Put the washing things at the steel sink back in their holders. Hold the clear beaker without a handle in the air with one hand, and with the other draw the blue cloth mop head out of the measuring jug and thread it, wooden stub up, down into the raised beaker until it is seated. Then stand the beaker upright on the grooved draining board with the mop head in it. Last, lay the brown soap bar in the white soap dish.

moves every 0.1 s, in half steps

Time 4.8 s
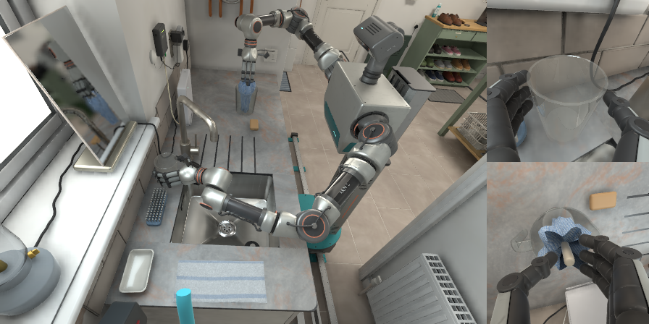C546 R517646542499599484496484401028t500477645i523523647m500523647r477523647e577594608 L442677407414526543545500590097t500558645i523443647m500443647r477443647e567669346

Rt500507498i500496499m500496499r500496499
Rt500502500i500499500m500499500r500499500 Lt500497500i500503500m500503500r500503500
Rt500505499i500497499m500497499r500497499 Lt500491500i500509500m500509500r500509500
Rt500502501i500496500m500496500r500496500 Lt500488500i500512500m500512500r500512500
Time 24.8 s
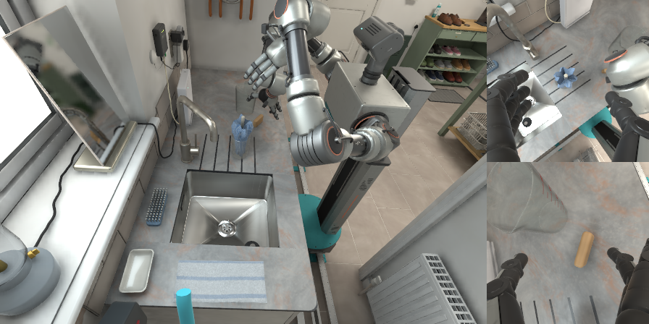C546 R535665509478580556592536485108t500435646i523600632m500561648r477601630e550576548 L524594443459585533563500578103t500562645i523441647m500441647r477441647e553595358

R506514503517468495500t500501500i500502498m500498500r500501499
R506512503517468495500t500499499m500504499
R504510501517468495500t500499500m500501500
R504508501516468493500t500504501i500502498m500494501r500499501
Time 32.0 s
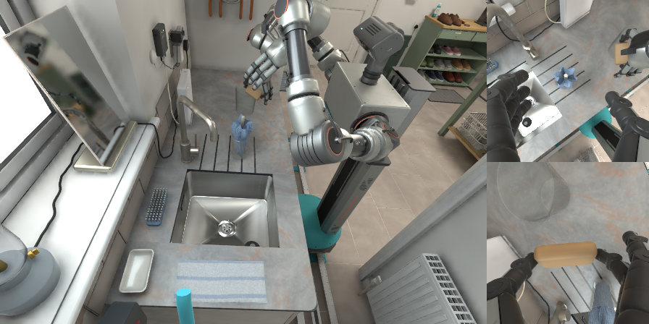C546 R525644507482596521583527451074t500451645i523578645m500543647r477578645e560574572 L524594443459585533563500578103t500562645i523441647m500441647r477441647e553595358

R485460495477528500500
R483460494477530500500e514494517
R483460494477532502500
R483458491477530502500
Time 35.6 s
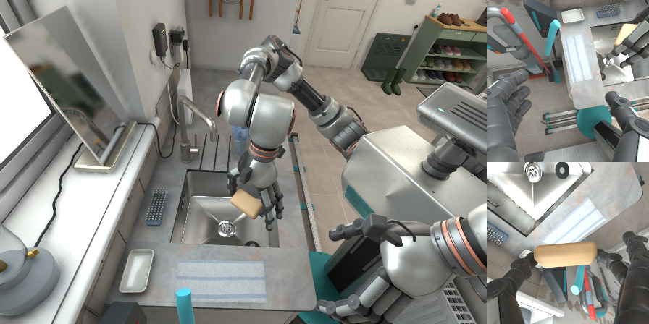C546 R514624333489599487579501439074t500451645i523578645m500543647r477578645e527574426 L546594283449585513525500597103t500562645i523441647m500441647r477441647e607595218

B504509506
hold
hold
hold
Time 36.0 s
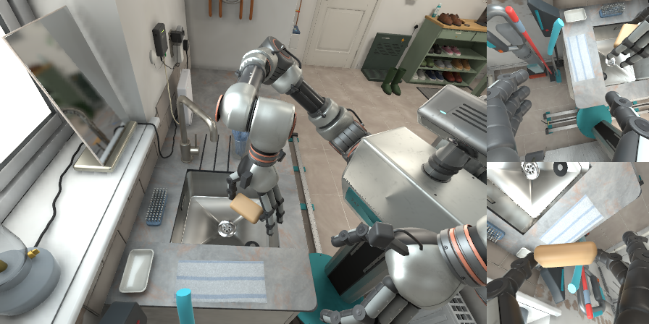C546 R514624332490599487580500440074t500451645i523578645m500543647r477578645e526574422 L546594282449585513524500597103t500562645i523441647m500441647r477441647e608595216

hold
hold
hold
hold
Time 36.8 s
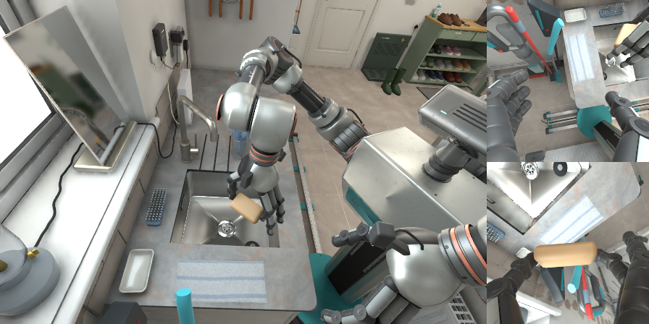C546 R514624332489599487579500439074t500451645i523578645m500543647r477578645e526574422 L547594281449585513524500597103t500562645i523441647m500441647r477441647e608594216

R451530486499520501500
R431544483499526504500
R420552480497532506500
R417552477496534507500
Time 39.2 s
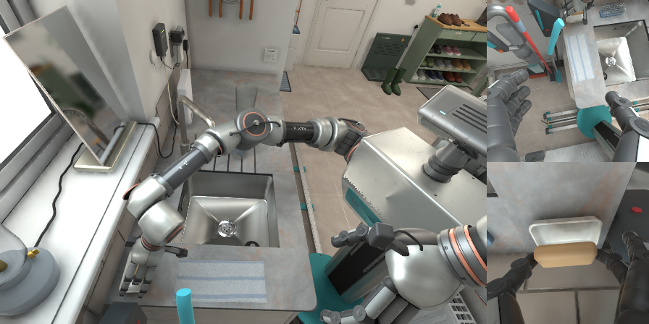C546 R442677316459591498505500400074t500451645i523578645m500543647r477578645e513608385 L546594281449585513524500597103t500562645i523441647m500441647r477441647e608595216

R476542501
R486540500
R492542500
R497538500
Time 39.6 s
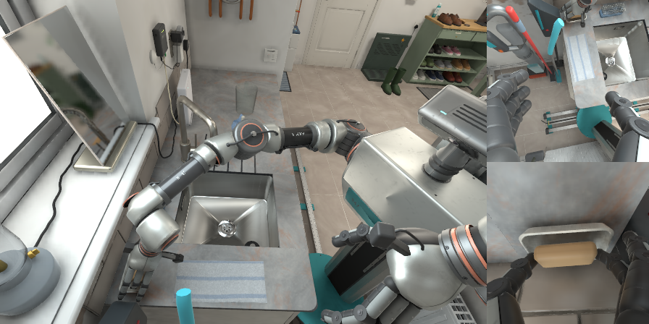C546 R439686316458591498505500400074t500451645i523578645m500543647r477578645e512615382 L546594281449585513524500597103t500562645i523441647m500441647r477441647e608595216

R500528500
R500514500
hold
hold
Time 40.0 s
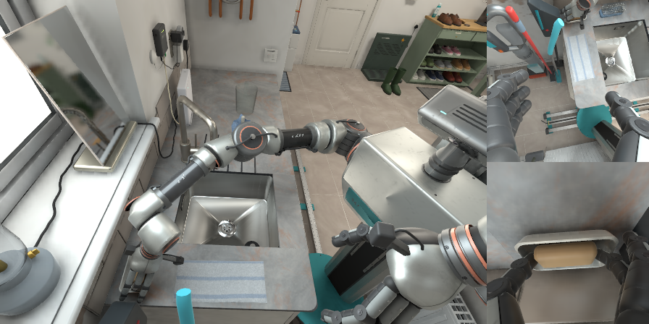C546 R439689316458591498505500400074t500451645i523578645m500543647r477578645e512617382 L547594281449585513524500597103t500562645i523441647m500441647r477441647e608595216

hold
hold
R500500506
R500500508
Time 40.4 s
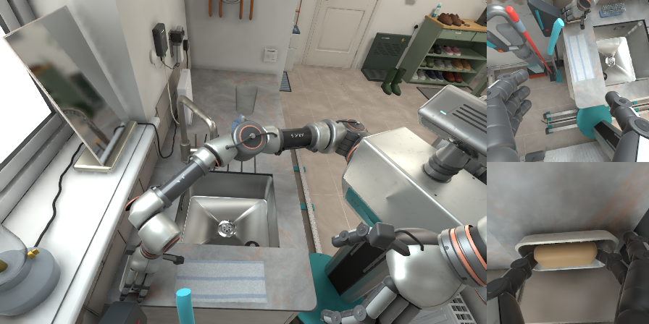C546 R439689317458591498505500400074t500451645i523578645m500543647r477578645e512617382 L546594281449585513524500597103t500562645i523441647m500441647r477441647e608595216

R498502510
R498502510t500511500m500483498
R498502507t500504500m500494500
Rt500499500m500501500
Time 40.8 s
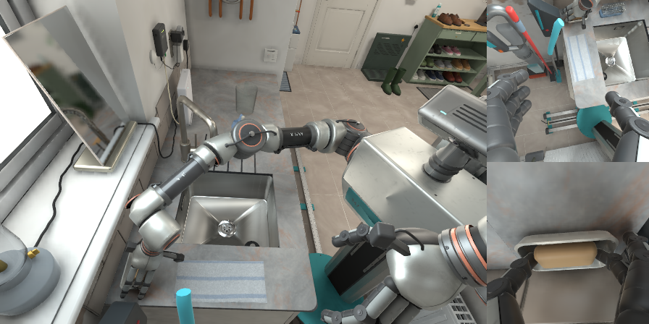C546 R439689318458591498505500400075t500450645i523578645m500544647r477578645e511616384 L546594281449585513524500597103t500562645i523441647m500441647r477441647e608595216

hold
hold
hold
R508478500t500492500i500525484m500498500r500525484
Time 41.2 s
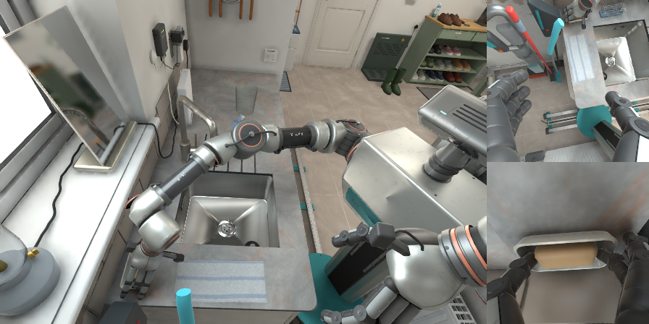C546 R439689318458591498505500400078t500450645i523578645m500545647r477578645e511616384 L546594281449585513524500597103t500562645i523441647m500441647r477441647e608595216

R516456502t500495501i500522486m500492500r500522486
R524438502t500499501i500511493m500489499r500511493
R534432503i500497501m500497500r500497502
R542428506t500502500i500497502m500504500r500497503
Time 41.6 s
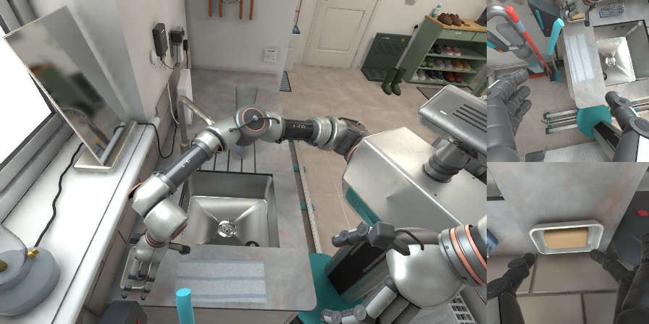C546 R445675319457590498505500400074t500446646i523593636m500538646r477593636e512607388 L546594281449585513524500597103t500562645i523441647m500441647r477441647e608595216

R548428509i500505497m500511501r500504497
R548432512t500496499i500510493m500516500r500509493
R548436512t500502499i500508493m500507500r500508493
R542446512t500497499m500508499
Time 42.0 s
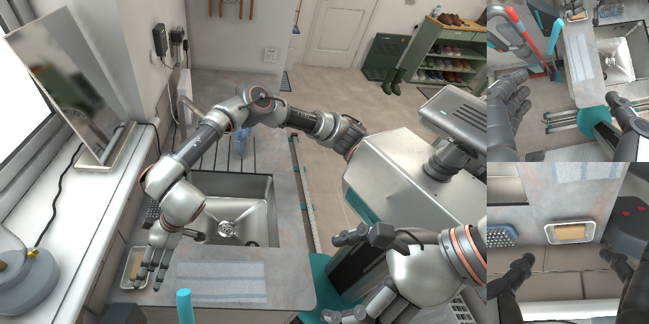C546 R455661321457590497505500400087t500446645i523601631m500551647r477601631e514594396 L546594281449585513524500597103t500562645i523441647m500441647r477441647e608595216

R534458509t500495500m500507500
R518478505t500494500i500504496m500507500
Ri500504496
Ri500504496
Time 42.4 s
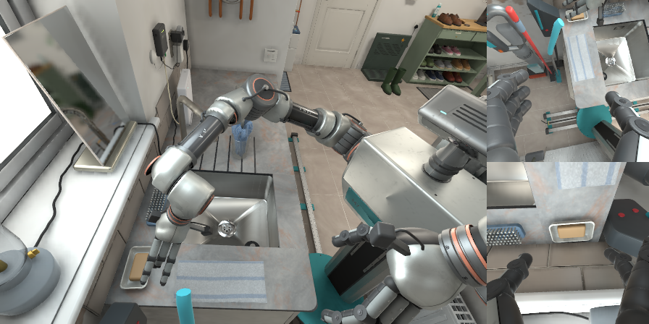C546 R459657322458591498505500400099t500441645i523599632m500557647r477602629e516590399 L546594281449585513524500597103t500562645i523441647m500441647r477441647e608595216

R500500500
hold
hold
Ri500504496
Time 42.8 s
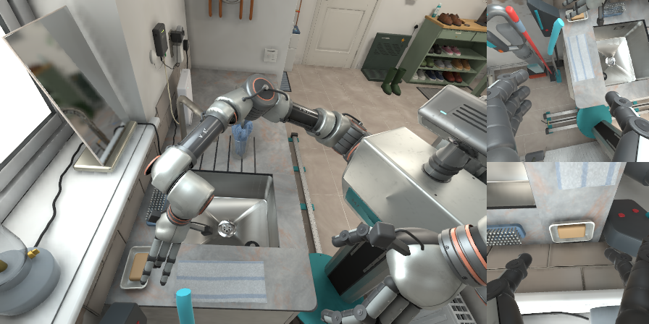C546 R459657322458591498505500400099t500441645i523598633m500558647r477602629e516590399 L547594281449585513524500597103t500562645i523441647m500441647r477441647e608595216

hold
hold
hold
Ri500504496
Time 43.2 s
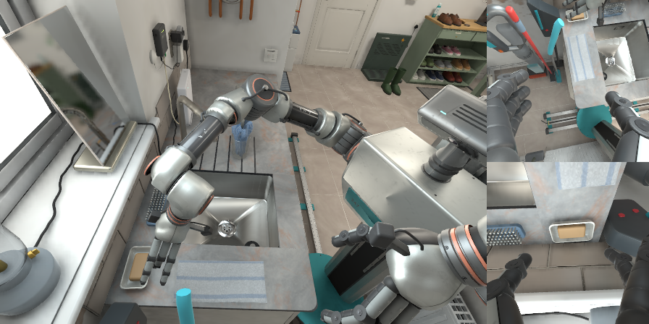C546 R459657322458591498505500400099t500440645i523598633m500558647r477602629e516590398 L546594281449585513524500597103t500562645i523441647m500441647r477441647e608595216

hold
hold
Ri500506494
hold
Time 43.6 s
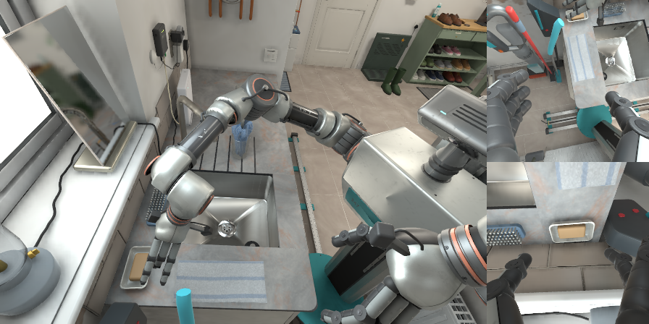C546 R459657322458591498505500400099t500440645i523598633m500558647r477602629e516590398 L546594281449585513524500597103t500562645i523441647m500441647r477441647e608595216

hold
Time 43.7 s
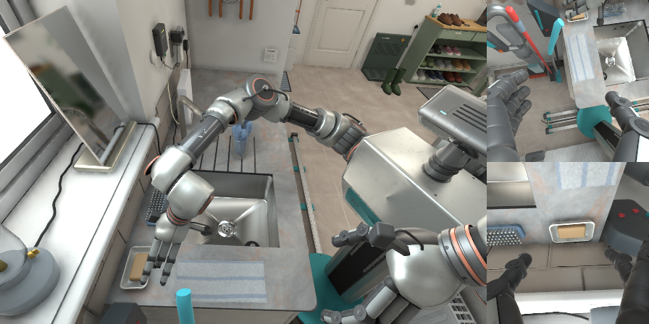C546 R459657322458591498505500400099t500440645i523599632m500558647r477602629e516590398 L546594281449585513524500597103t500562645i523441647m500441647r477441647e608595216

Ri500504496
hold
hold
hold
hold
Ri500504496
hold
hold
hold
Ri500504496
hold
hold
hold
Ri500504496
Ri500506494
hold
hold
Ri500504496
hold
hold
hold
hold
Ri500504496
hold
hold
hold
Ri500504496
hold
hold
hold
Ri500506494
hold
Ri500504496
Ri500504496
hold
Ri500504496
hold
hold
hold
Ri500504496
hold
hold
hold
Ri500504496
hold
hold
hold
Ri500504496
hold
hold
hold
hold
Ri500504496
hold
hold
hold
Ri500504497
hold
hold
Ri500504496
hold
Ri500504497
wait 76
done
